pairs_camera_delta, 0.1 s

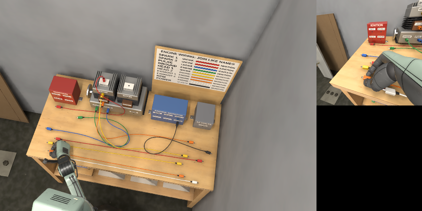R -600 258 1760, -66 25 71, 18 -86 47, 1, tips 20 42 149, 22 70 150, 8 53 89, -14 48 79. Base. Camera 1746, 6 -44 -90

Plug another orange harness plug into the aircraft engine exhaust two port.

position x=+0 y=-3 z=-9 rotation rx=-0.5 ry=+0.6 rz=+0.8 grip=-1 thumb thumb_x=+4 thumb_y=+36 thumb_z=-16 index index_x=+7 index_y=-35 index_z=-17 middle middle_x=+0 middle_y=+0 middle_z=-4 ring ring_x=+0 ring_y=+0 ring_z=-4 | base forward=+0 left=+0 turn_left=+0.0
